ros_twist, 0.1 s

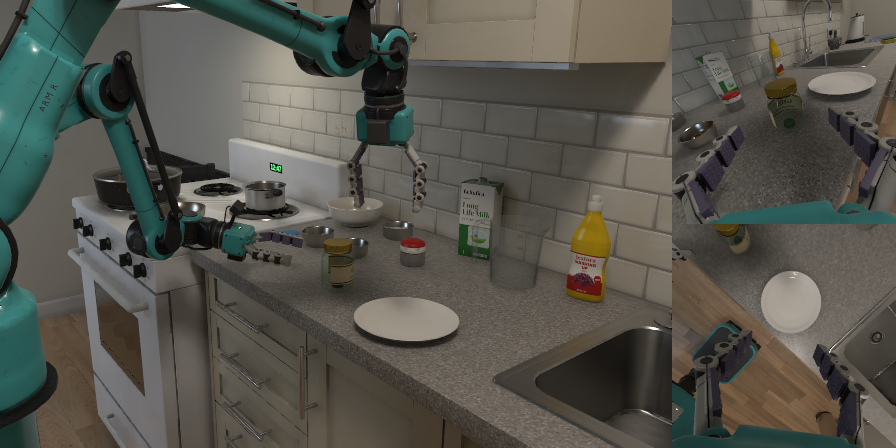R 674 -132 262, 15 8 -99, 52 -85 1, 91. L 704 197 79, 69 -70 -17, -71 -70 0, 116. Camera -9 -889 507, 58 77 -27, 80 -60 0

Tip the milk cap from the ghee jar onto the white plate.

right_twist: {linear: {x: 0.000, y: 0.000, z: 0.000}, angular: {x: 0.00, y: 0.00, z: 0.00}}
right_gripper: {position: 0.091}
left_twist: {linear: {x: 0.048, y: -0.048, z: -0.029}, angular: {x: 0.00, y: 0.00, z: 0.00}}
left_gripper: {position: 0.116}
